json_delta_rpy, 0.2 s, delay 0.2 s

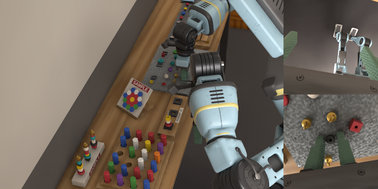R 525 -198 842, 0 1 -100, 1 -100 -1, 22. L 355 293 1093, 0 0 -100, 0 -100 0, 110. Base. Camera 187 1230 2040, 26 -71 -66, -95 -30 -5

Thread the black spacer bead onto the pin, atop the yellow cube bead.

{"right": {"rotation": {"roll": 0.0, "pitch": 0.0, "yaw": -0.5}, "grip": 0.09}}
